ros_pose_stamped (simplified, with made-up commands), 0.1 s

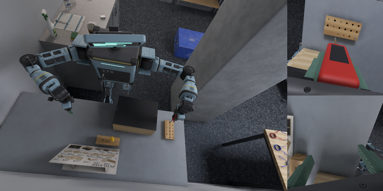R 413 -262 1058, -1 0 -100, -90 -43 1, 90. L 379 545 1058, 1 0 -100, 100 0 1, 42. Base. Camera 794 161 2058, -49 9 -87, -8 98 15
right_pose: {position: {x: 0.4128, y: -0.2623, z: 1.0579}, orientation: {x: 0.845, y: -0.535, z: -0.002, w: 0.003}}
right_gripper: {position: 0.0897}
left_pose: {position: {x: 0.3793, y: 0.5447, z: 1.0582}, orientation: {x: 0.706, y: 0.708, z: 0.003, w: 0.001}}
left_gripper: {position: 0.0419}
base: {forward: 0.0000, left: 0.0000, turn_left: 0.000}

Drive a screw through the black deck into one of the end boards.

right_pose: {position: {x: 0.4128, y: -0.2626, z: 1.0576}, orientation: {x: 0.845, y: -0.535, z: -0.003, w: 0.003}}
right_gripper: {position: 0.0899}
left_pose: {position: {x: 0.3718, y: 0.5091, z: 1.0915}, orientation: {x: 0.706, y: 0.708, z: 0.001, w: 0.000}}
left_gripper: {position: 0.0320}
base: {forward: -0.0001, left: 0.0001, turn_left: 0.000}
